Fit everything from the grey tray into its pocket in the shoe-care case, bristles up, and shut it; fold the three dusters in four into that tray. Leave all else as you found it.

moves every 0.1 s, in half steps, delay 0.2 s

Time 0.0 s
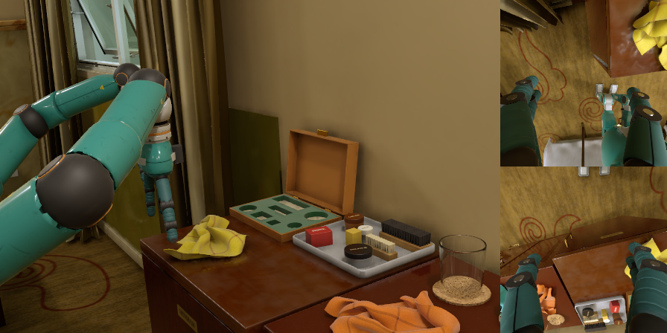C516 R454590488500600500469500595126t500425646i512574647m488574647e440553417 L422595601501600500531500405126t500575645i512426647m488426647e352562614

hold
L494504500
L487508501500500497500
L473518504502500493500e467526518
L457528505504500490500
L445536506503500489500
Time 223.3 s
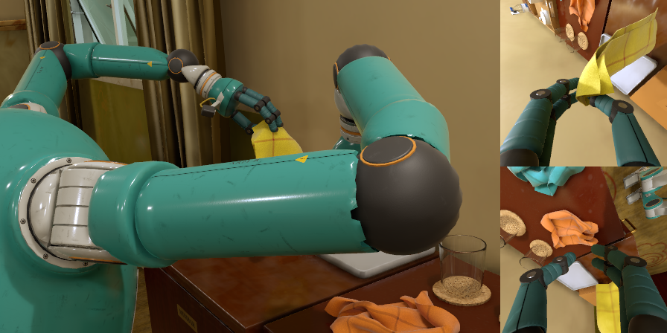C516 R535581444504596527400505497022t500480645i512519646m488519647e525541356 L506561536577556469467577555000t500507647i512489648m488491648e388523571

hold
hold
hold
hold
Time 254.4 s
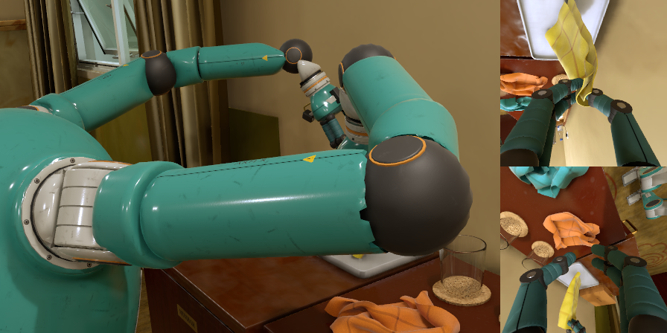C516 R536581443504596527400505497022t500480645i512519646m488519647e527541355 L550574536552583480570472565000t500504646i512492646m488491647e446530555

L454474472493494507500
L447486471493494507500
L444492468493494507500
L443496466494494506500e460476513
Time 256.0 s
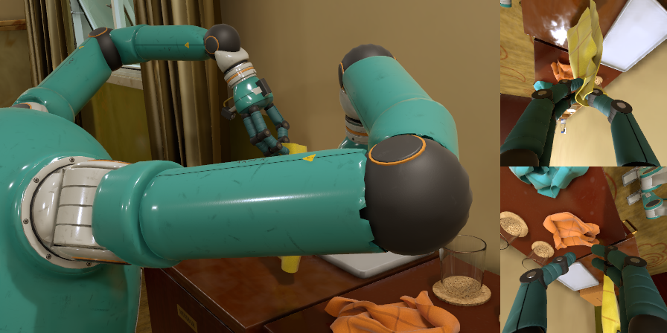C516 R536581443504596527400505497022t500480645i512519646m488519647e527541355 L508567511542586473561495579000t500504646i512493646m488491647e419517565

L485506490
L493504496499500501500
hold
hold
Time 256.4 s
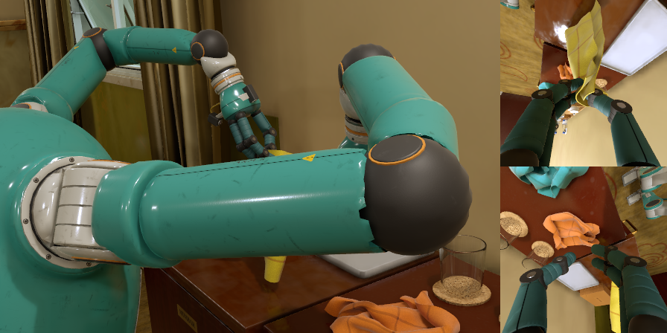C516 R536581443504596527400505497022t500480645i512519646m488519647e527541355 L502569507542587472560496580000t500504646i512493646m488491647e416517565

hold
hold
L501502501
L503506503
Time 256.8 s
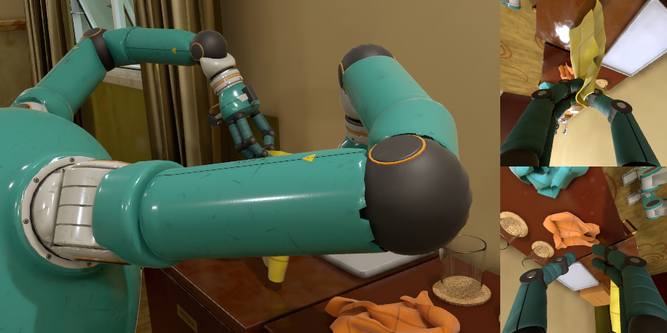C516 R536581443504596527400505497022t500480645i512519646m488519647e527541355 L502569507541587472560497580000t500504646i512493646m488491647e416517565

L504512504
L508518506501500499500
L510522507e503502500
L513524510500502500500
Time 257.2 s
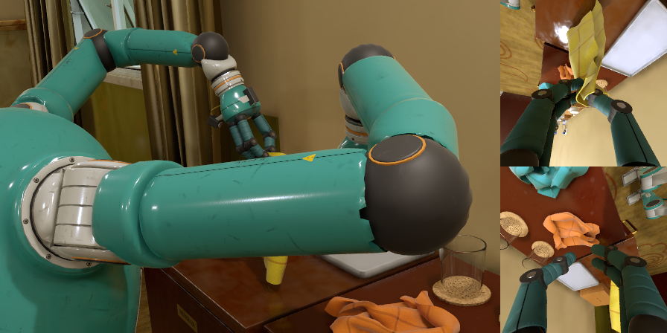C516 R536581443504596527400505497022t500480645i512519646m488519647e527541355 L502571508541587472560497580000t500504646i512493646m488491647e416518566

L517524512500504500500
L521522513500504500500
L525524515500504500500
L527526516500506500500
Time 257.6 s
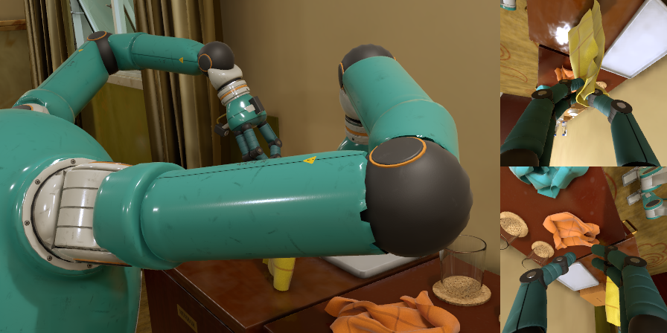C516 R536581443504596527400505497022t500480645i512519646m488519647e527541355 L505576510541587472561496579000t500504646i512493646m488491647e418520566

L528526517501508499500
L528524517501508499500
L531524518501508499500
L531524518500508497500
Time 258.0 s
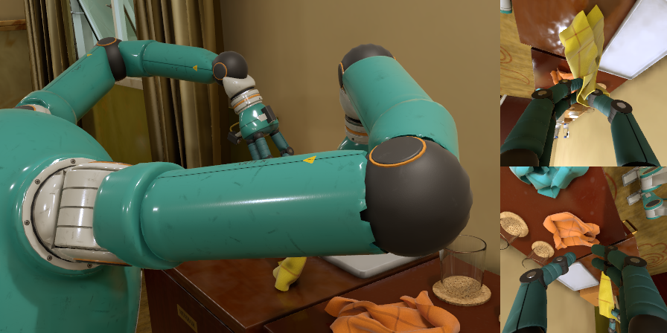C516 R536581443504596527400505497022t500480645i512519646m488519647e527541355 L511581513540587470565496576000t500504646i512493646m488491647e422523566

L529524519500508497500
L529524519501510499500
L532524519503510497500
L532524519503510497500
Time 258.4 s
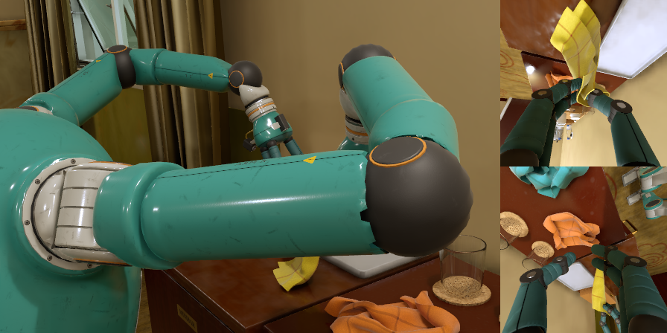C516 R536581443504596527400505497022t500480645i512519646m488519647e527541355 L517585517540586468569495572000t500504646i512493646m488491647e426528566

L532520519504508496500
L532516519504508496500
L535510522504506493500
L535510522504504493500
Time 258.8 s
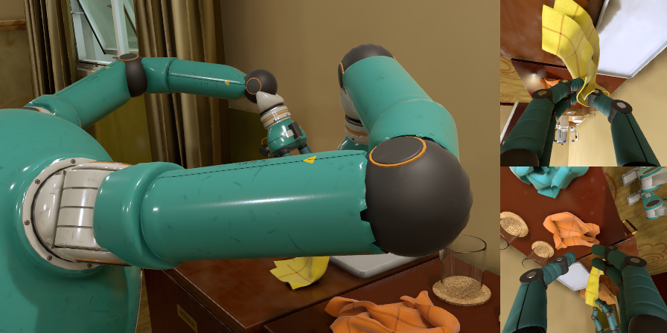C516 R536581443504596527400505497022t500480645i512519646m488519647e527541355 L524591521538586467574492566000t500504646i512493646m488491647e432533565

L538508522506504494500
L536506520507504493500e524506488
L536506520506504492500e523508489
L536506523506504492500e519510490
